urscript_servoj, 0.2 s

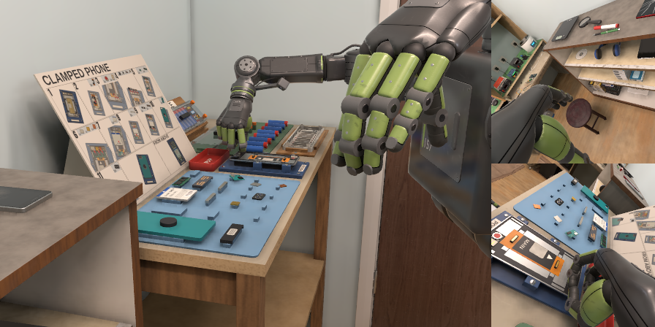R joints 79 84 -83 77 127 -80 -81, 401 -485 26, -1 1 -100, 36 93 1, 0, tips 17 41 105, 23 49 106, 7 44 68, -9 40 61, -21 40 54. L joints 168 80 -115 130 95 -115 73, 295 369 277, 0 0 -100, -83 -55 -1, 96, tips 15 12 123, 21 -106 124, 4 -106 125, -13 -107 122, -28 -104 102. Torso joints 287. Base. Camera 439 792 388, -4 -96 -29, -100 4 1
servoj([1.3848, 1.4670, -1.4433, 1.3385, 2.2117, -1.3886, -1.4085]) # right
rq_move(255) # right
set_thumb([0.017, 0.041, 0.105]) # right
set_index([0.023, 0.049, 0.106]) # right
set_middle([0.007, 0.044, 0.068]) # right
set_ring([-0.009, 0.040, 0.061]) # right
set_little([-0.021, 0.040, 0.054]) # right
servoj([2.9252, 1.4000, -2.0006, 2.2636, 1.6500, -2.0142, 1.2751]) # left
rq_move(0) # left
set_thumb([0.015, 0.012, 0.123]) # left
set_index([0.021, -0.106, 0.124]) # left
set_middle([0.004, -0.106, 0.125]) # left
set_ring([-0.013, -0.107, 0.122]) # left
set_little([-0.028, -0.104, 0.102]) # left
set_torso([0.287])
set_base([0.000, 0.000, 0.0000])

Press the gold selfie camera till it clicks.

servoj([1.3959, 1.4707, -1.4300, 1.3426, 2.2031, -1.4075, -1.3934]) # right
rq_move(254) # right
set_thumb([0.018, 0.048, 0.102]) # right
set_index([0.020, 0.044, 0.103]) # right
set_middle([0.007, 0.044, 0.065]) # right
set_ring([-0.009, 0.040, 0.058]) # right
set_little([-0.021, 0.040, 0.052]) # right
